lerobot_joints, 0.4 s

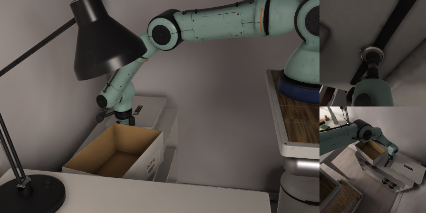R joints 17 94 -6 49 9 38 115, 859 -343 9, 0 0 -100, 66 -75 0, 0. Camera 469 877 703, 18 -90 -40, -98 -19 -2
{"j1.pos": 16.8, "j2.pos": 93.6, "j3.pos": -5.9, "j4.pos": 49.2, "j5.pos": 9.5, "j6.pos": 37.6, "j7.pos": 114.6, "grip.pos": 0}

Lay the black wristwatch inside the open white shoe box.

{"j1.pos": 15.9, "j2.pos": 84.9, "j3.pos": -7.0, "j4.pos": 58.7, "j5.pos": 11.4, "j6.pos": 36.9, "j7.pos": 112.9, "grip.pos": 0}
